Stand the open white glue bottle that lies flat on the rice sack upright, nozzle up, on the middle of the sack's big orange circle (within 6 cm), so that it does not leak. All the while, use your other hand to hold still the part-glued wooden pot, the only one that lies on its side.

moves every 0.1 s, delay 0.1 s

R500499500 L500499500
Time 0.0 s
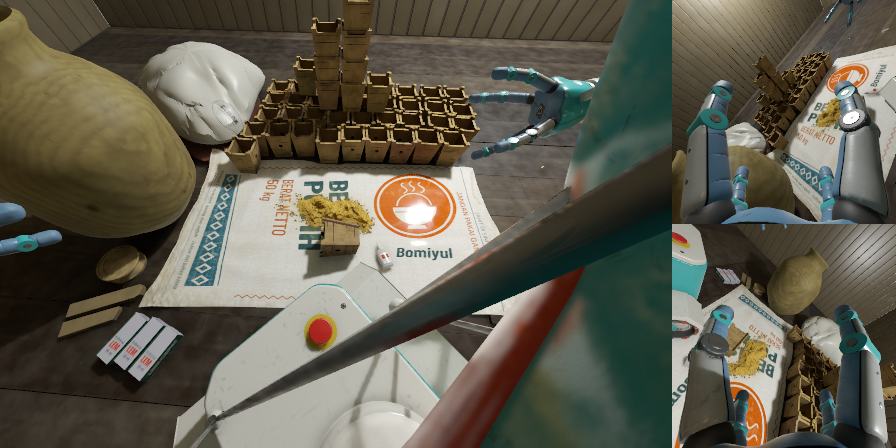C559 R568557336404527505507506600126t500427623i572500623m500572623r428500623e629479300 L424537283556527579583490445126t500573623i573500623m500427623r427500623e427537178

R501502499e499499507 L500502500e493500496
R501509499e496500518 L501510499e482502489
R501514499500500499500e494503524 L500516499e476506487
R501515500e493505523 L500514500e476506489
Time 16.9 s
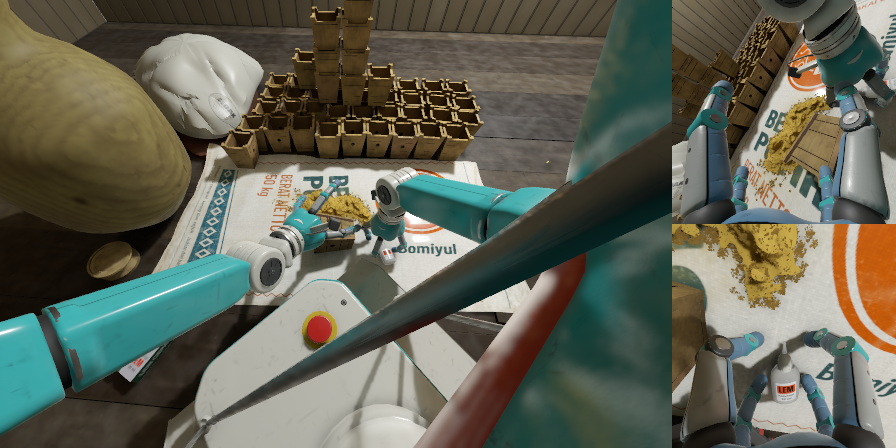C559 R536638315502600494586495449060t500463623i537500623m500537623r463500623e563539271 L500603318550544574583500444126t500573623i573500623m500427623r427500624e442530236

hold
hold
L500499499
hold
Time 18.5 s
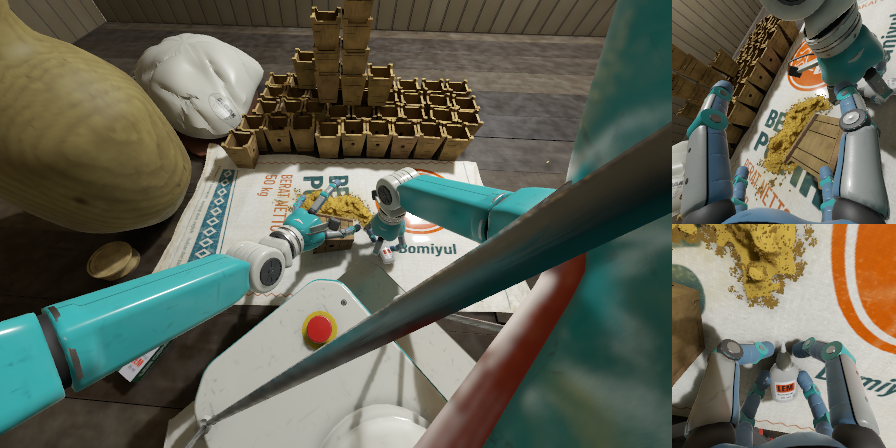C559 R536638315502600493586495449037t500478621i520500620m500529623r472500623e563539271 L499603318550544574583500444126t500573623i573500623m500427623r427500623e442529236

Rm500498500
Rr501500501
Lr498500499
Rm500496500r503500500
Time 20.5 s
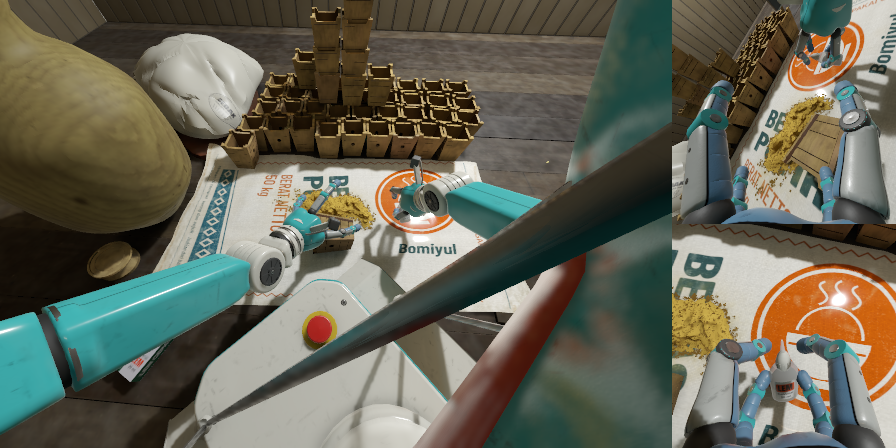C559 R554625344492579560580541457041t500473623i527500623m500528623r471500623e570535260 L499603318550544574583500444126t500573623i573500623m500427623r427500623e442529236

R521501532519502504500r508500497
R520501531519503503500m500492497
R520500531519503503500m500491497r509500497
R520499530519502503500
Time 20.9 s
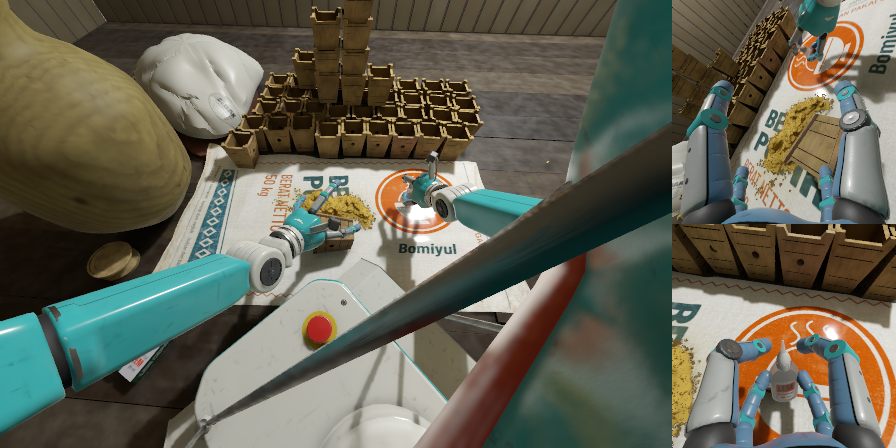C559 R563626358490559580576556468042t500473623i527500623m500528623r472500623e570537271 L499603318550544574583500444126t500573623i573500623m500427623r427500624e442529236

R518498526516502503500 Lr499500499
R513498519512501502500
R508498511508501501500r509500498
Rm500490498
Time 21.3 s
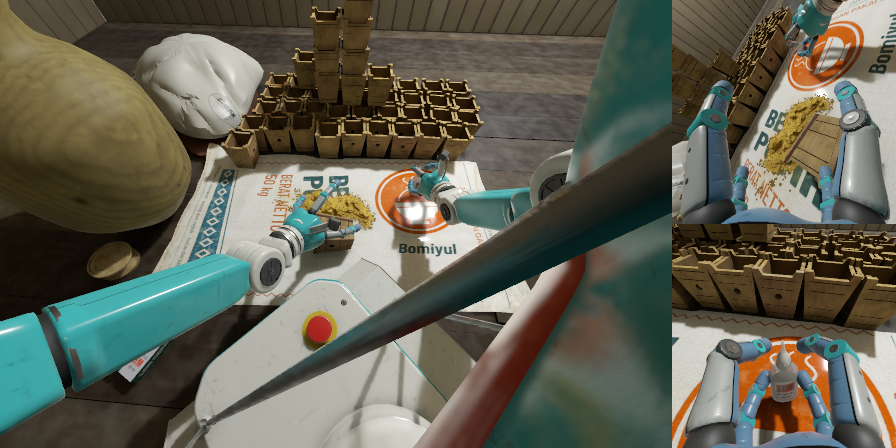C559 R569626366490543590574563478042t500473623i527500623m500528623r472500623e569539285 L499603318550544574583500444126t500573623i573500623m500427623r427500623e442529236

Lr499500500
R500499500r510500497 Lr500500501
Rm500490497 Lr500500501
Lr500500499
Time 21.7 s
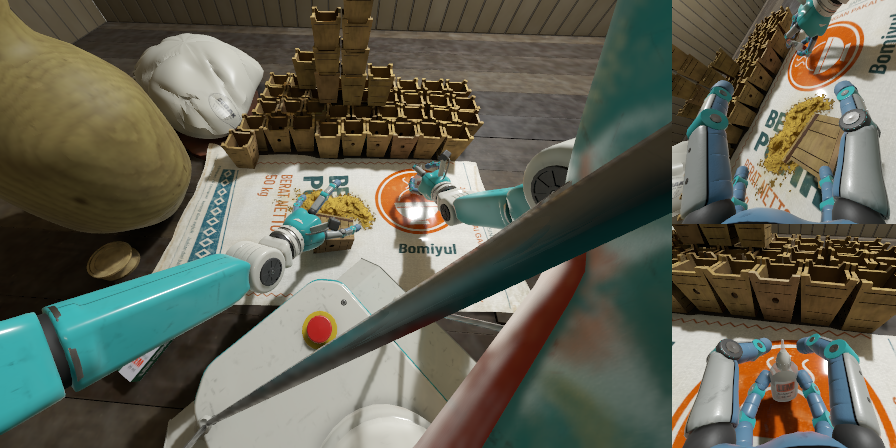C559 R569625367490543590574564478041t500473623i527500623m500528624r472500623e568539285 L499603318550544574583500444126t500573623i573500623m500427623r427500624e442529236

Rm500489496 Lr500500499
R499499499
R500501499r511500497
R500502498
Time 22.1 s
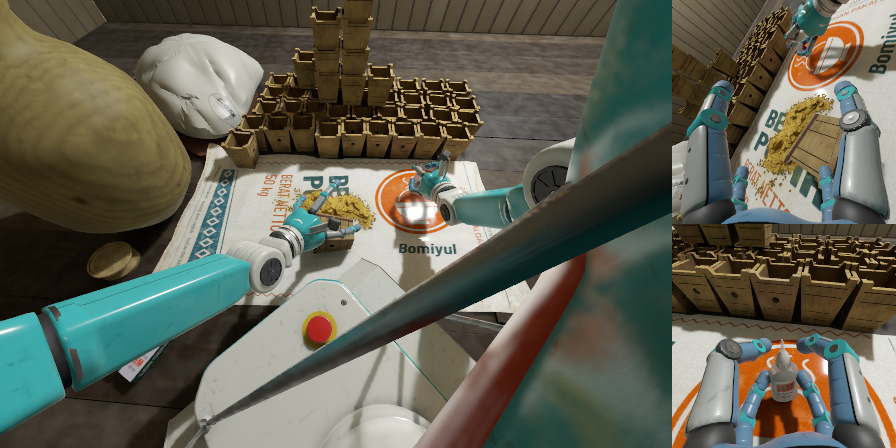C559 R569626366490543590574563478041t500473623i527500623m500528623r472500623e568539286 L499603318550544574583500444126t500573623i573500623m500427623r428500623e442529236

R500502499
R501502498
R501502499m500489496
R501502498
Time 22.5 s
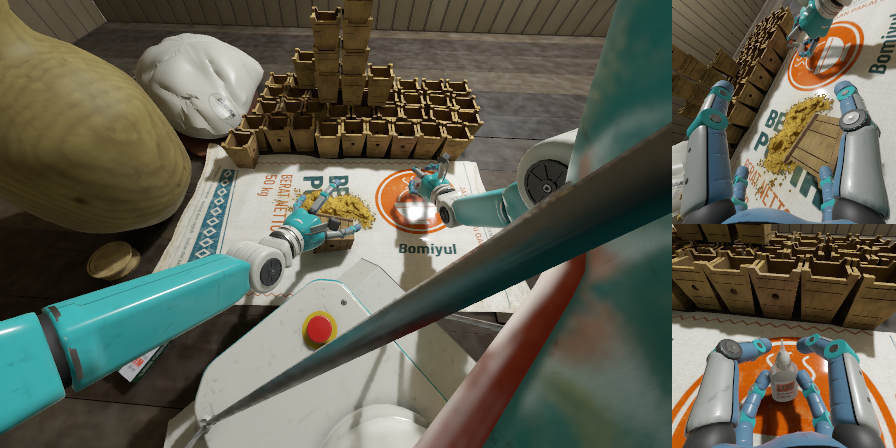C559 R569628365490543590574564478041t500473623i527500623m500528623r472500623e567539288 L499603318550544574583500444126t500573623i573500623m500427623r427500623e442529236

R500502498r512500496
R500498500
hold
hold
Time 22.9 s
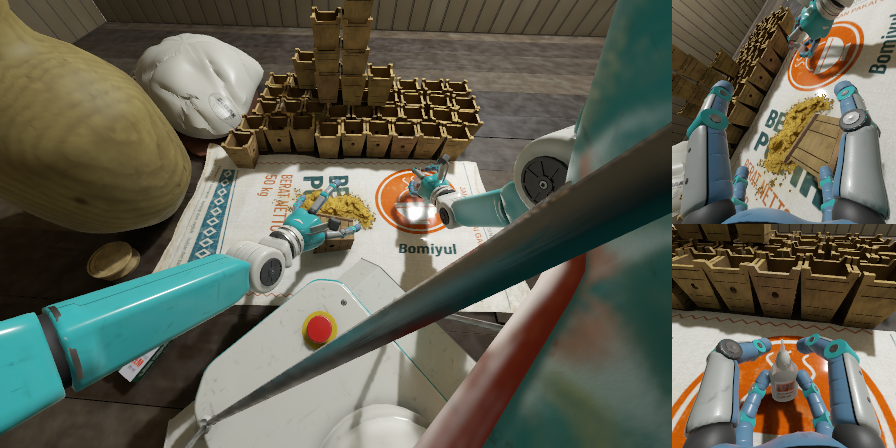C559 R569628365490543590574564478041t500473623i527500623m500528623r472500623e567539288 L499603318550544574583500444126t500573623i573500623m500427623r427500623e442529236

hold
Rr512500496
hold
Rm500488496
R500499498
R500500497
R501500495r513500496
